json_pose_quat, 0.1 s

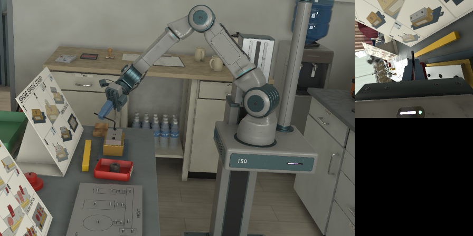R 65 -592 142, 72 -44 -54, -54 15 -83, 4. Base. Camera 1677 -466 734, -94 9 -34, 6 99 9
{"arm": {"position": [0.065, -0.592, 0.142], "rotation": [0.200, -0.487, 0.730, -0.435], "gripper": 0.004}, "base": [0.000, 0.000, 0.000]}

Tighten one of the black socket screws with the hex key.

{"arm": {"position": [0.070, -0.592, 0.125], "rotation": [0.247, -0.434, 0.750, -0.434], "gripper": 0.000}, "base": [0.000, 0.000, -0.001]}
